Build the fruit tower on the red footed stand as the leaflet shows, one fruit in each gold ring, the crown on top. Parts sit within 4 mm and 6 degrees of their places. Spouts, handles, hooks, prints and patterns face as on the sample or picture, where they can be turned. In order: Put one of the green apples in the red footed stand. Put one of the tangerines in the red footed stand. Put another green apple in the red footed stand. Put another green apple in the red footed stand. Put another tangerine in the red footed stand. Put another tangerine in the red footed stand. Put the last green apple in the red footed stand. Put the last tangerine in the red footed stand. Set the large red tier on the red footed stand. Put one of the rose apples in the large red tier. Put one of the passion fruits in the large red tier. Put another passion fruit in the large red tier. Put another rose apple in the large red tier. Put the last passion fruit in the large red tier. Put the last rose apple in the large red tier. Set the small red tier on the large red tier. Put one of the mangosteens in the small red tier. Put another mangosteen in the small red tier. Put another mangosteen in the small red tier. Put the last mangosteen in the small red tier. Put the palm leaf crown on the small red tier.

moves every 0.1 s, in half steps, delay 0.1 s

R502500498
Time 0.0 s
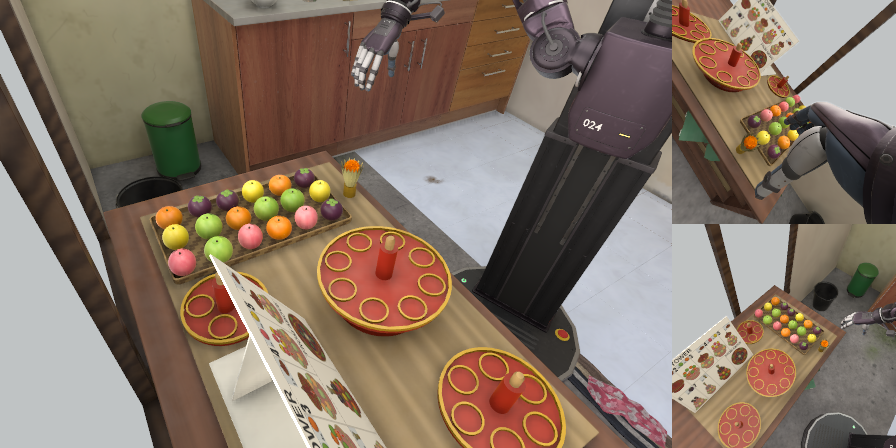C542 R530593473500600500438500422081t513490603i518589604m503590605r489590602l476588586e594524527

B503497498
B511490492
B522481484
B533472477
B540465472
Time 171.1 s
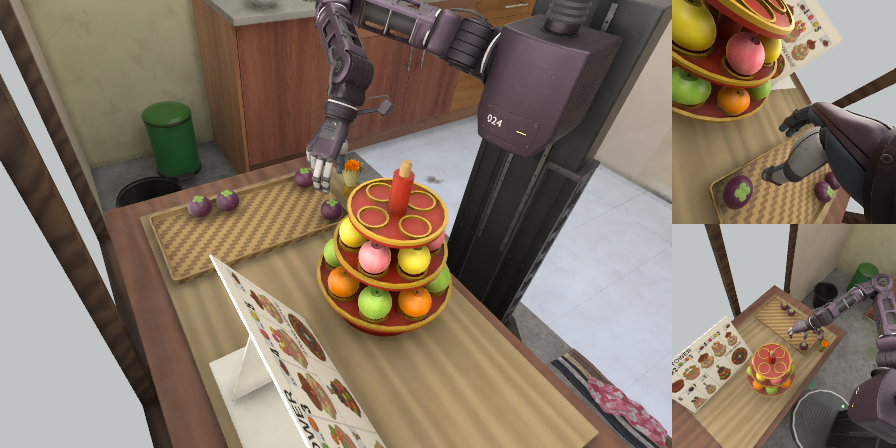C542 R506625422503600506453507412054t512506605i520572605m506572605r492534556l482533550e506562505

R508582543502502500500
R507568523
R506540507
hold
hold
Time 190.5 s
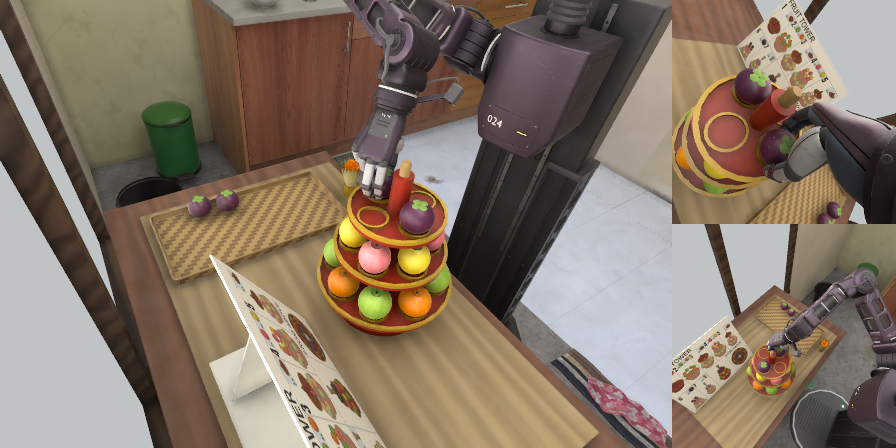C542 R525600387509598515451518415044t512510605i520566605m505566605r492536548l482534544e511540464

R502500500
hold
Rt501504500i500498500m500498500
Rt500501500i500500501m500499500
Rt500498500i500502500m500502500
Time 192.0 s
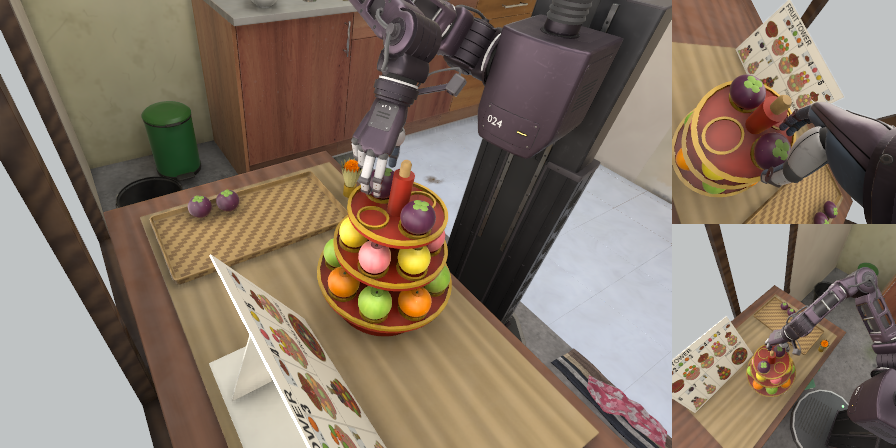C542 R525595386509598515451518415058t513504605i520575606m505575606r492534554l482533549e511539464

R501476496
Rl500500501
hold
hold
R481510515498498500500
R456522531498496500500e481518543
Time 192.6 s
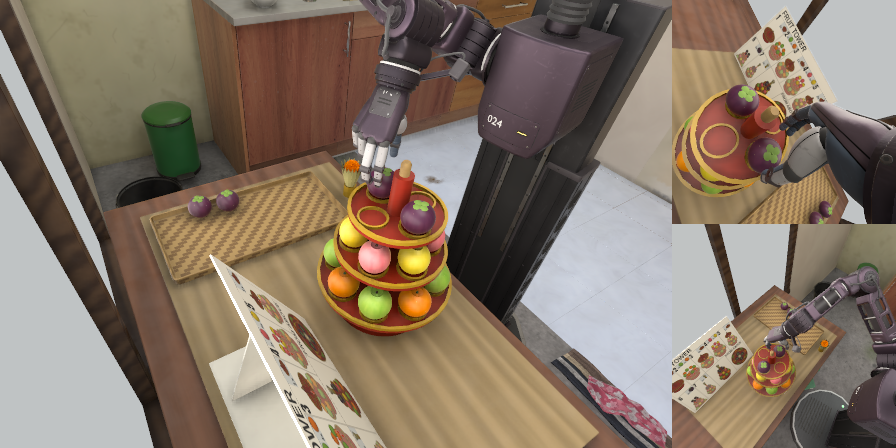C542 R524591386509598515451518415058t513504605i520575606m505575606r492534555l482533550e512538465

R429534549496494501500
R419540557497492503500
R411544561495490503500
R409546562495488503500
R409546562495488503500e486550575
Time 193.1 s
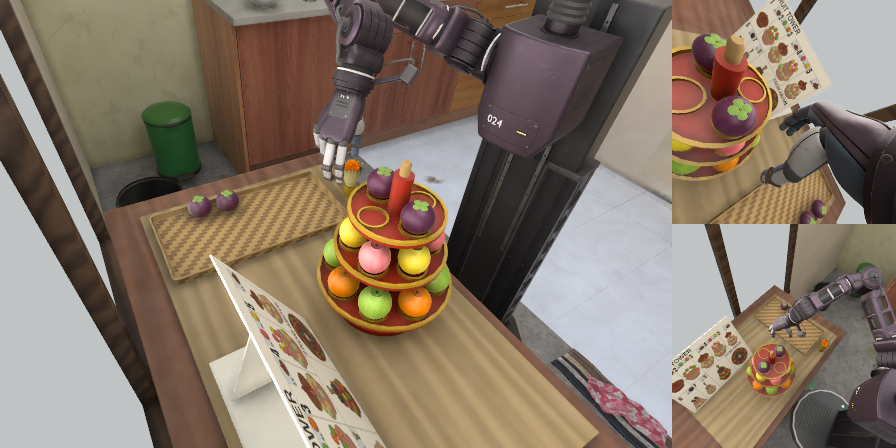C542 R508599397507599513456515412058t513504605i520575606m505575606r492534555l482533550e506546479

R409546562495486503500e493544569
R409546562495486503500
R409548562493486504500
R410550563493486504500
R410550563493486504500
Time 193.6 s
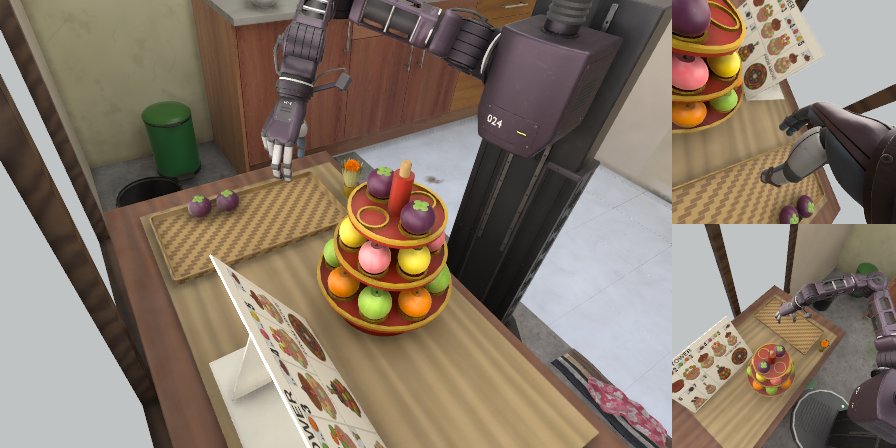C542 R485611412504600508466509406058t513504605i520575606m505575606r492534555l482533550e504558495

R409552562495486503500
R411554559495486503500
R413556559495486503500
R415560558495488503500e494538491
R420568555495488503500
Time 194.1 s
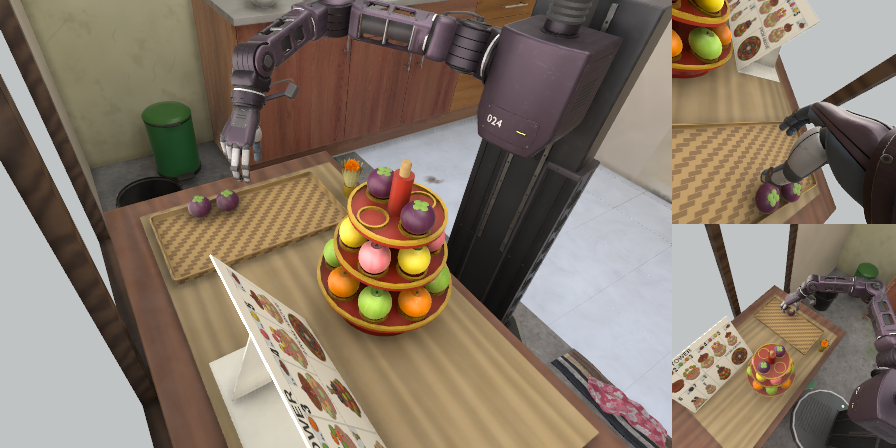C542 R460626429502600502478503403058t513504605i520575606m505575606r492534555l482533550e504572501

R429574547495490505500
R452574533
R475564518498496502500
R493538506
R500516502
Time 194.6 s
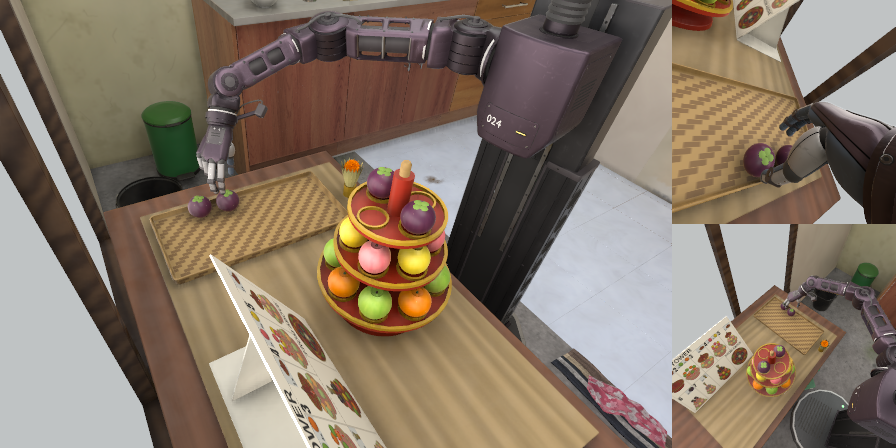C542 R447643437501600499484499401058t513504605i520575606m505575606r492534555l482533550e502582495

hold
R504498499
hold
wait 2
R502496500
R502494500
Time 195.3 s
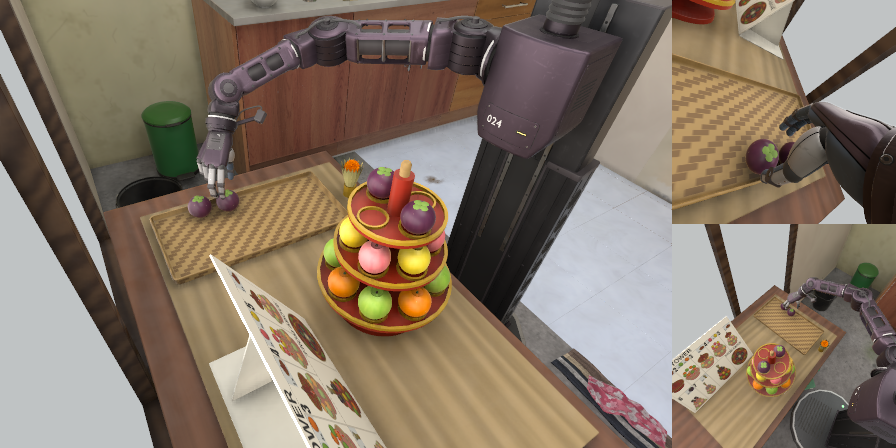C542 R447644437500600499484499401058t513504605i520575606m505575606r492534555l482533550e502582495

hold
hold
hold
R504522499502500500500
R504546499
R504560499
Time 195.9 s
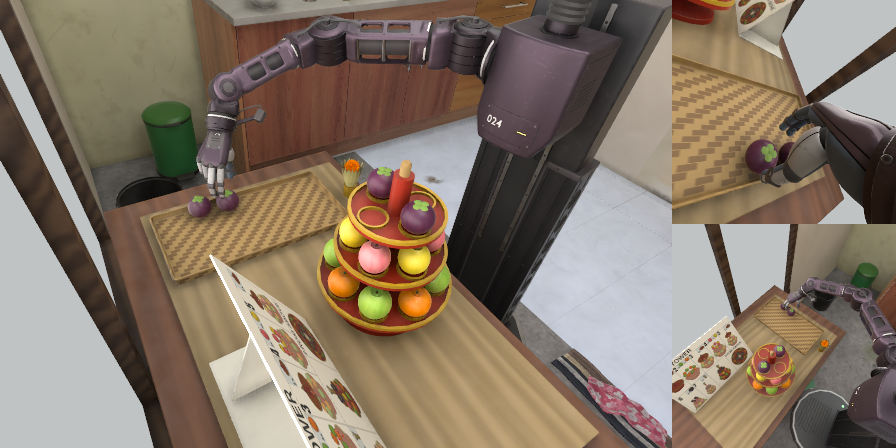C542 R447644437500600499484500401058t513504605i520575606m505575606r492534555l482533550e502583495

R502554500
R502532500
hold
hold
R504498499
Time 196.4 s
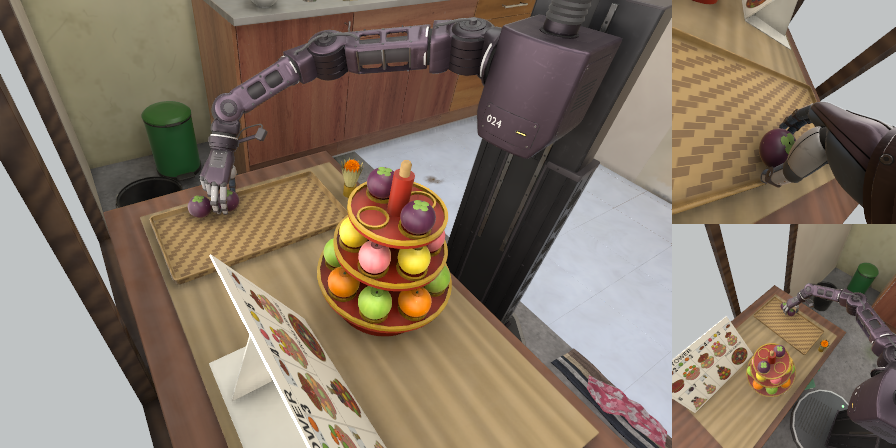C542 R447655437500600500484500401058t513504605i520575606m505575606r492534555l482533550e502589491

hold
Rt500504500i500497500m500495500
hold
Ri500497500m500495500
Rt500503500i500496500m500495500
Rt500504500i500496500m500495500
Ri500496500m500494500
Rt500499500i500496500m500500499
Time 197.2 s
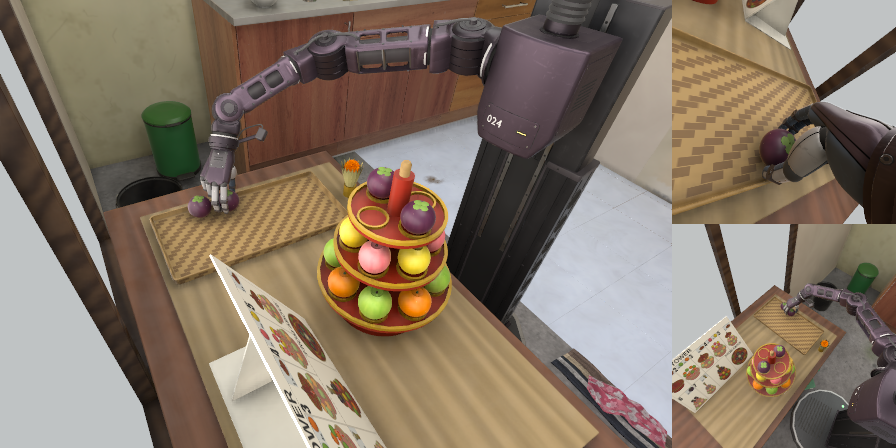C542 R447655437500600500484500401048t513508605i520569606m505568606r492534555l482533550e502589491

Ri500495500
Ri500494500
Rt500505500i499499500m500497500l500500499
Rt500510499i499499499m500495499r500500497l500500498
Rl501500498
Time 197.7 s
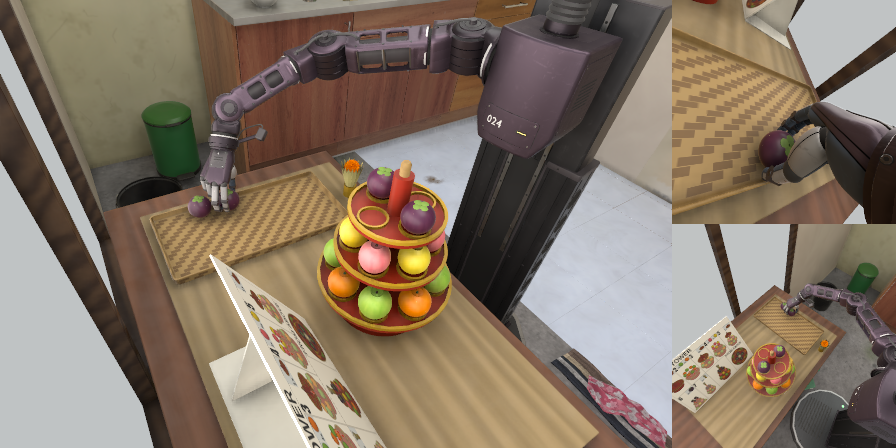C542 R447655437500600500484500401048t513506605i520565606m505568605r492534555l482533550e502589491

Ri500496499m500495499l501500498
Rr500500498l501500498
R502482500r500500498
R502456500r500500498l500500498e498470511
R511428493
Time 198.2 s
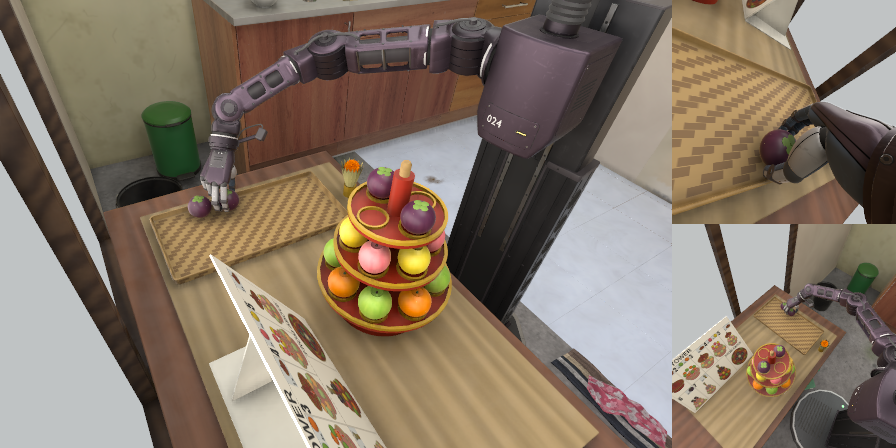C542 R447654437500600500484500401044t513509604i520566605m505566605r492534552l483533547e502588491

R526410480500496502500m500496500r500500498l500500498
R545406463500492500500
R558412448500490500500
R568422437500490500500
R573430432500488500500t501507500r499501499l500501499e499458494
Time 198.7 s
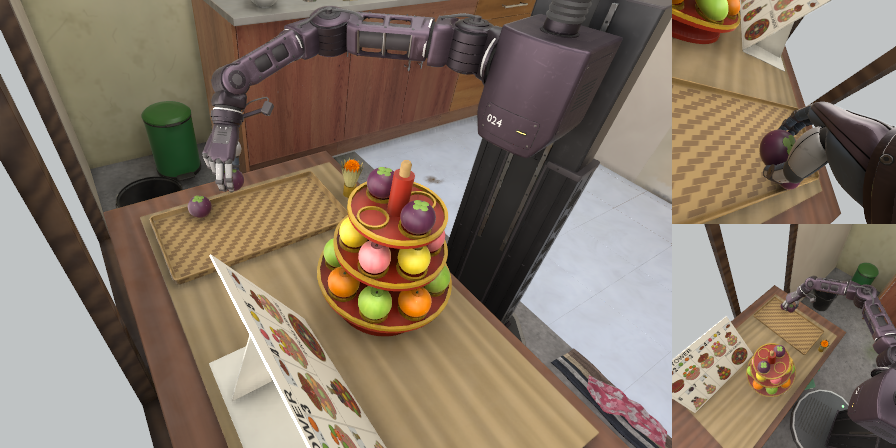C542 R454634431500600500488500401044t513509604i520566605m505566605r492534549l482533545e502577497

R577434431500486500500e500458490
R578436429500486500500e497462478
R578440429500484500500e498466474
R578442429500484498500
R580442429500484498500
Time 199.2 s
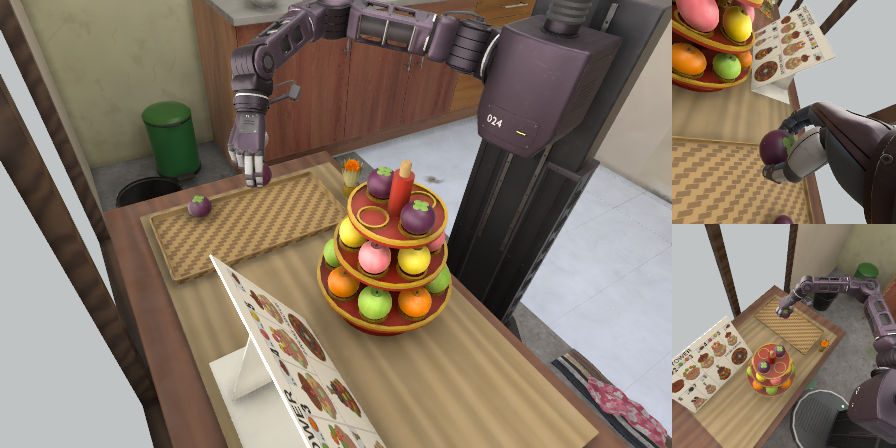C542 R471619414499600500499500400044t513509604i520566605m505566605r491535549l482534544e502567494

R580444429500484498500
R580444427500484500500
R582446426500484500500e504464444
R582446426500484500500e507460441
R582448428500486500500e509466439
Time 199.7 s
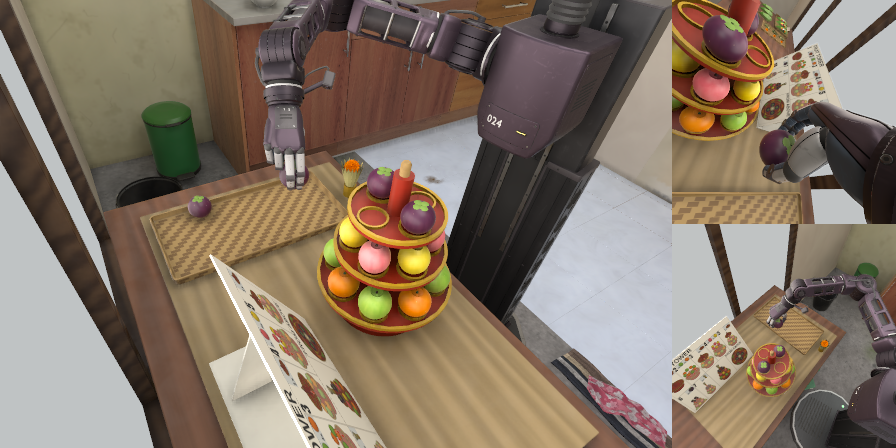C542 R491605396500600501513501401044t513509604i520566605m505566605r491535549l482534544e502559483

R582448426498486500500e512468436
R582452426498488500500e517466431
R584454428500490500500e521468430
R586460427500490500500e525470429
R573484442500492500500
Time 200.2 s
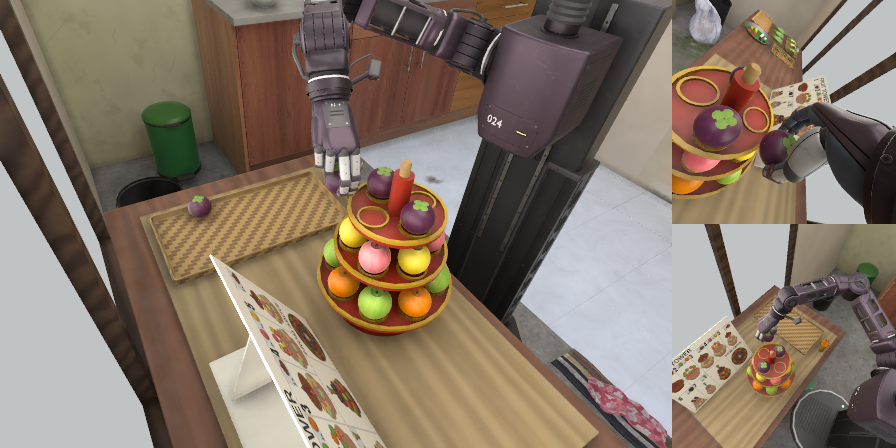C542 R510593378500600500524501403044t513509604i520566605m505566605r491535549l482534544e506550466

R547520471
R523536495
R509524502
hold
hold
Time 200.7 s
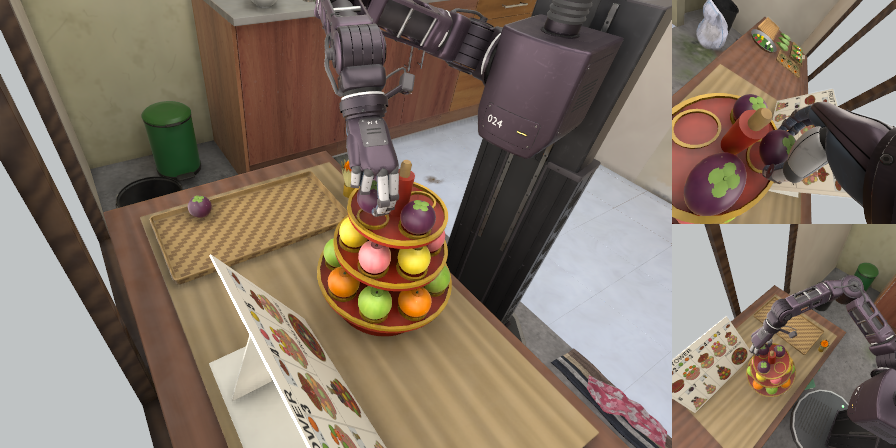C542 R520595371500600501527501404044t513509604i520566605m505566605r491535549l482534544e508550458

hold
hold
R502508502500502498500
R503518503500504498500
R505522503500504498500t499507500m500495499r500501499l500501500
